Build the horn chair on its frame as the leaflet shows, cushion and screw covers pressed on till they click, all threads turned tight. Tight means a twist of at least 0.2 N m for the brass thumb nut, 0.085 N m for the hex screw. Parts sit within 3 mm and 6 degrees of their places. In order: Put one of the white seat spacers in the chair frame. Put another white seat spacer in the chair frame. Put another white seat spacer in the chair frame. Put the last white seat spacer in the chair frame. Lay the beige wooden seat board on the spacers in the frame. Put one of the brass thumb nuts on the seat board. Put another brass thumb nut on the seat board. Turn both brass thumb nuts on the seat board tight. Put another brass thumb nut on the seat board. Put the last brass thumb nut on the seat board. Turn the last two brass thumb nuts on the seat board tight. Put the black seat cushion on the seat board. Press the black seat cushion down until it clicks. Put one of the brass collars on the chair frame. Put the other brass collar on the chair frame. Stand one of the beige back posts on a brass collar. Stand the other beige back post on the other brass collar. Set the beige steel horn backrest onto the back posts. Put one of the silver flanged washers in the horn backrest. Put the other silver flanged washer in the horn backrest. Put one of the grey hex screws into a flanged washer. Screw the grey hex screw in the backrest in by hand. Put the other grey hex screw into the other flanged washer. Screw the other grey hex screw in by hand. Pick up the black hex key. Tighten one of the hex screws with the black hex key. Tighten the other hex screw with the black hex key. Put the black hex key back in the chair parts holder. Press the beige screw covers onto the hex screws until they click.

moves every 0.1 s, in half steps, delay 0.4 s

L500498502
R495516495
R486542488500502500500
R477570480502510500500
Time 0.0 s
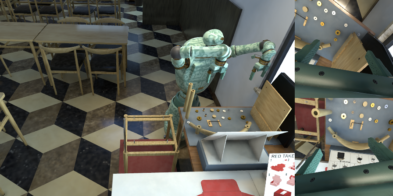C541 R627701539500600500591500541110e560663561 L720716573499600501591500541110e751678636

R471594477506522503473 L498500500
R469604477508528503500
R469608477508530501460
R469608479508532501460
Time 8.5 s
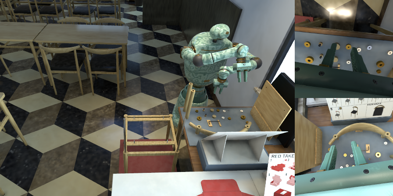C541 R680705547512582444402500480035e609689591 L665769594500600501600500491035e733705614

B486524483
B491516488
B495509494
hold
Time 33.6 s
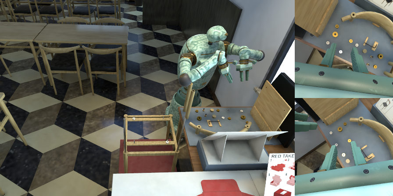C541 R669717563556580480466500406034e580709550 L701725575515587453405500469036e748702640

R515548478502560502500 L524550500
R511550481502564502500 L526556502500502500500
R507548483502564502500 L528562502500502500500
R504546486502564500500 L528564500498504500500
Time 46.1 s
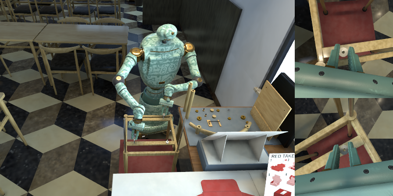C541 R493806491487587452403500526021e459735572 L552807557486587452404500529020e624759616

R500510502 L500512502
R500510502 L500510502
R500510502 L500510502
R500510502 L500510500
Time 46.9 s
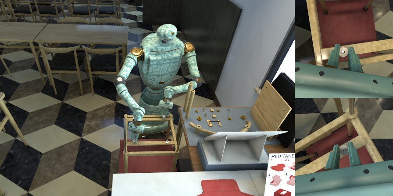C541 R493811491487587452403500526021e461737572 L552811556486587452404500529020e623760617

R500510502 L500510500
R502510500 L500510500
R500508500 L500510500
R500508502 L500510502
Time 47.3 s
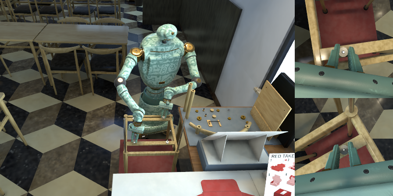C541 R493813491487587452403500526021e462738572 L552814556486587452404500529020e623761617

R500506502 L500508502
hold
R500500500
hold
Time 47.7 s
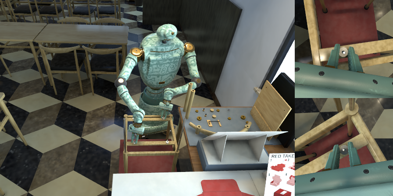C541 R493816491487587452403500526021e463740572 L552816556486587452404500529020e622762618

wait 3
R498498502
hold
hold
R500500502500500500512 L500498500500500500513
hold
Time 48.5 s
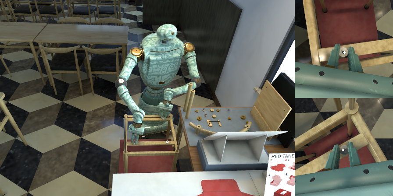C541 R493816491487587452403500526021e463740572 L552817556486587452404500529020e622762618

hold
R500498500
R500492500 L500494502
R502470502e488478496 L500470502
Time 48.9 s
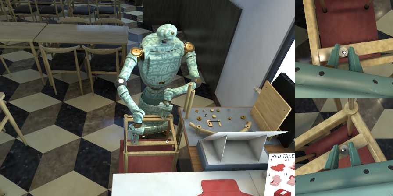C541 R493816491487587452403500526033e463740572 L552817556486587452404500529033e622762618

R501442506 L500440502
R501418520 L502412502
R504404539500502500500 L504394503
R506402554500504500500 L506386503502500498500
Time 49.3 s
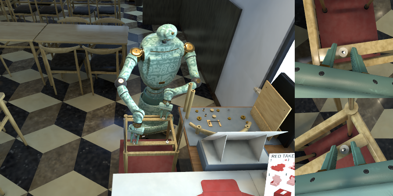C541 R493814491487587452403500526033e462738572 L552814556486587452404500529033e623761617

R509404562500504500500 L509386505504500499512
R508406566502506500500 L513386506506498499500
R508408568502506500500 L517386507509498497500
R510410568502506500500 L521386509511498496500e510422473
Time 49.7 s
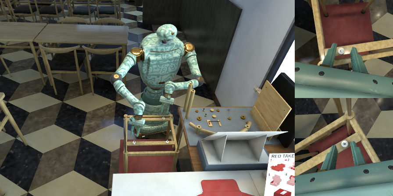C541 R494795498487586451404500527033e452729574 L552793557486587452404500529033e626753612

R510412570502508500500 L527386512510498498500
R509410572502508500500e482452509 L534388513510496498500
R509412572502508500500 L540392514510496498500
R509414572502508500500 L548396517509496497500
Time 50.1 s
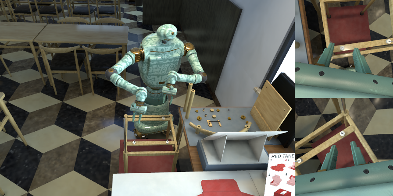C541 R496775513485586452405500530033e443720578 L556769558487589457404500528045e628738606

R509412574502506500500 L556400518509496497500
R509412574502504500500 L565408522509494497500
R510418570502504500500 L569416523506494499500
R508434558502504500500 L562436519504496499500
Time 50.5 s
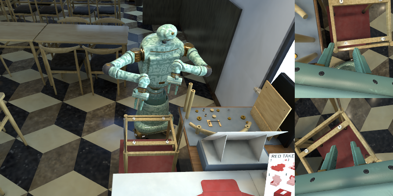C541 R498756528483586453406500535033e440711580 L565745561490592462403500526045e634718605

R506452541502504500500 L548458515
R503474523 L527478508
hold
hold
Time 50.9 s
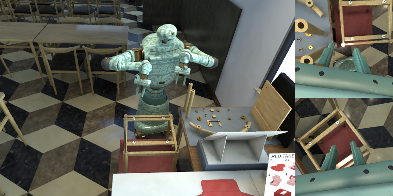C541 R500739543482586453407501537033e439700582 L578728565492594466403500523045e644704610

hold
hold
B502504498
B505512495
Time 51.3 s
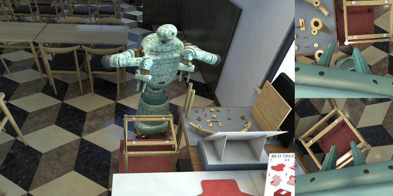C541 R500736545481587454408500538033e440697583 L582726566492594466403500523045e647702612

B508520492
B511528490
B515536487
B518543483
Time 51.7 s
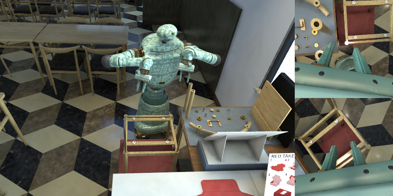C541 R501736545481587454408500539033e442697583 L583725565493594466403501523045e649701611

B520548481
B522553480
B524556479
B525558478
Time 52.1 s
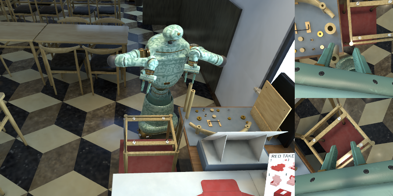C541 R512736545479587455410500543033e454697585 L595725562491594467404500527045e662701605

B525560477
B525560477
B524558478
B523554479
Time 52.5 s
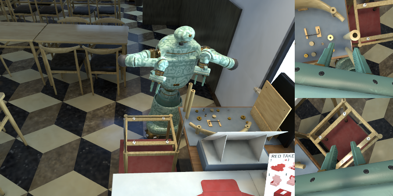C541 R530736544476587456412500548033e474697588 L613725555489594467406500533045e683701595

B521551480
B519546483
B516539485
B513532488
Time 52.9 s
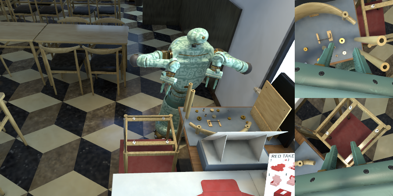C541 R548736542473587458416500554033e495697589 L632725548487594468408500539045e703701582

B510524491
B507516494
B503508497
hold
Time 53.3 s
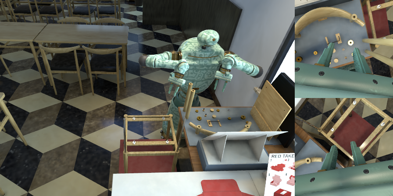C541 R560736540471587459419500558033e509697590 L644726541485594469410500543045e717702573

hold
hold
hold
hold
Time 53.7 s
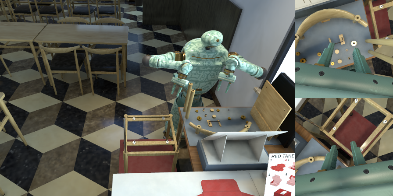C541 R563736539471587460419500559033e513697590 L647726540485594469410500545045e721702570

hold
hold
R500494502 L500494502
R500484502e501486504 L500484502e503476509
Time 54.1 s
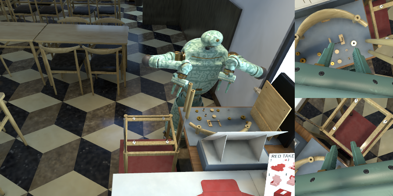C541 R563736539471587460419500559033e513697590 L647726540485594469410500545045e721702570

R500474502e501474506 L499474504e504462513
R501464504498500500500e503466509 L501464506e504454517
R501456504e503460509 L501458504e502450516
R500446502e504452511 L500448500498500500500e497444518
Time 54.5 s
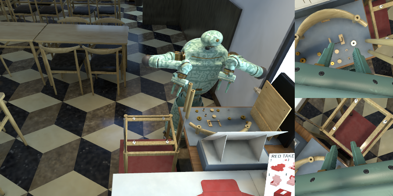C541 R563735539471587460419500559033e513696590 L647724540485594469410500545045e721699571

R500452502e505454509 L500450502e498450516
R500454502e505454509 L500452502e498452516
R500454500e503456509 L500454502e498452514
R500460500e503462507 L500462500e498460512
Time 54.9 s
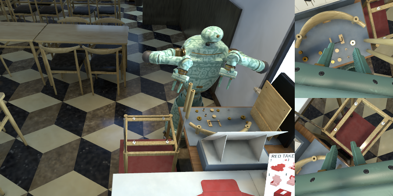C541 R563725540471586459419501559033e514687592 L647715540485594469410501544045e721688574

R500460500e503460507 L500460500e498460512
R500456502e503456509 L500456500e498456512
R500456502e503458507 L500456502e498458512
R500458500e503460507 L500458502e498458512
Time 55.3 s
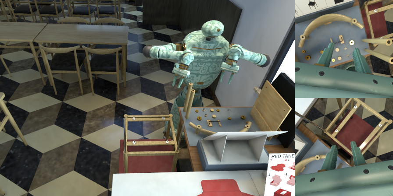C541 R563716540471586459419501559033e514678594 L647705541485594468410501545045e720678577

R500464500e503462507 L500464500e499462510
R500468502e501468504 L502470500e499468508
R500460500e503464505 L502462500e497462508
R502462500e503462505 L500460502e497462508
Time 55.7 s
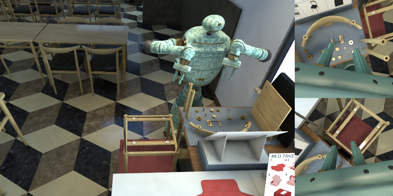C541 R563706540471586459419501559033e515668595 L647696541485594468410501545045e720668580

R502464502e503464505 L500462502e497462508
R500468502e501468504 L500468500e497468506
R500462500e501462504 L500462500e497464508
R500456500e503456505 L500456500e497456508
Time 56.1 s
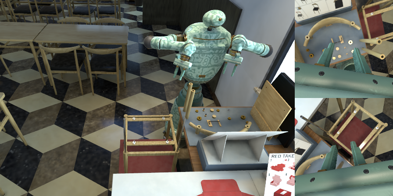C541 R563699540471586459419501559033e516660596 L647688540485594468410501544045e719660582

R500456502e503456505 L500456502e497454508
R500456500e503456505 L500456502502500500500e497456508
R500460500e504460503 L500460500e497460506
R500466500e502464502 L500468498e499464506
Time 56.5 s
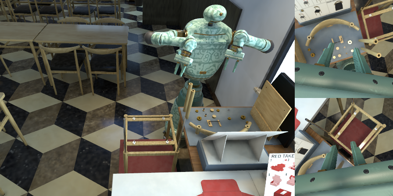C541 R563691539471586459419501559033e516652597 L647680540485594468410501544045e718652583

R500476500e502470502 L500476500e501472504
R500486500 L500486502e500484502
hold
R500498500502500500500
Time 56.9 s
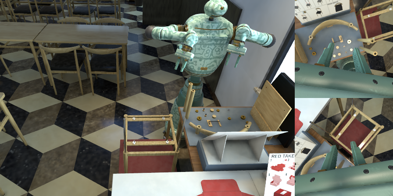C541 R563682539471586459419501559033e517643598 L647672540485594469410500544045e718643585

L500498500
hold
hold
L532506501
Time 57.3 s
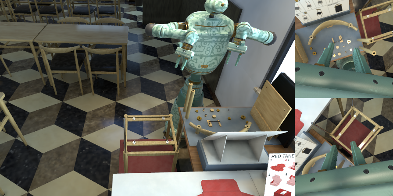C541 R563681539471587460419500559033e517641598 L647670540485594469410500544045e718641585

L567518498502498498500
L598526494507496497500
L614530495509496497500
L620534496509496497500
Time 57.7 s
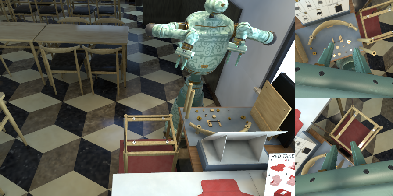C541 R562681539471587460419500559033e517641598 L649671540485594469410500545045e720642586

L620536496509494495500
L618536495511492494500
L618538497513490494500
L618540497513488496500
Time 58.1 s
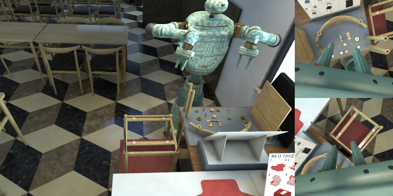C541 R563681539471587460419500559033e517641598 L673677539487596473409500542045e736648592

L618540497513488496500
L618540497513484494500
L618544497513480494500
L616548497513476496500
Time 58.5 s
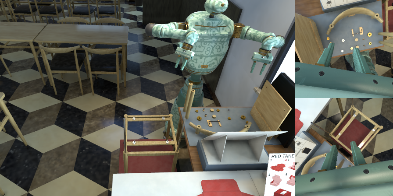C541 R563681539471587460419500559033e517641598 L698686537492598481406499535045e747653601

L612552497515472496500
L608558496514468498500
L598562496510464498500
L571560499507472497500
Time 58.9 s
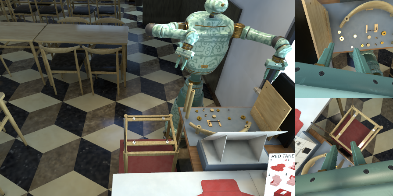C541 R563681539471587460419500559033e517641598 L724696537497600491402499522045e753658607

L543550498502482498500
L518528499
L504510501
L500500500500500498500
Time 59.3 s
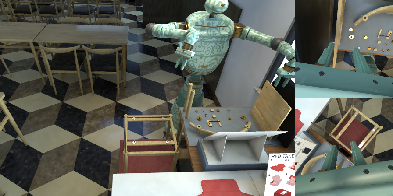C541 R563681539471587460419500559033e517641598 L744709536499600500400499499045e754662608

hold
hold
L498526502
L495552503500498500500
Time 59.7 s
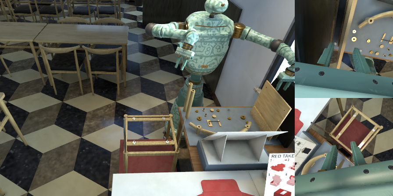C541 R563681539471587460419500559033e517641598 L747713536500600500400500495045e754664608

L497564504
L498560500
L498556500
L500548500e497514504
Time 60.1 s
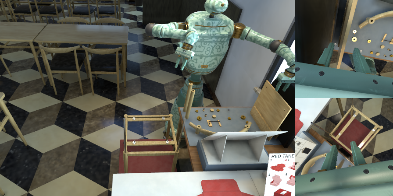C541 R563681539471587460419500559033e517641598 L746719536500600500400500495045e753667608

L500528502
L500508502498500500460
L500500502500500500460
L500498500500500500469
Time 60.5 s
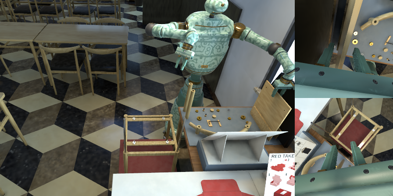C541 R563681539471587460419500559033e517641598 L746731536500600500400500494045e752672608

hold
L500494500
L500470500
L500440500
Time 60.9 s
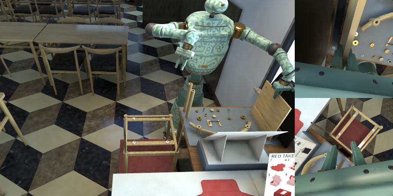C541 R563681539471587460419500559033e517641598 L746733536500600500400500494009e753672608

L498418500
L498408502
L500408502
L500412500
L492416501495494503500
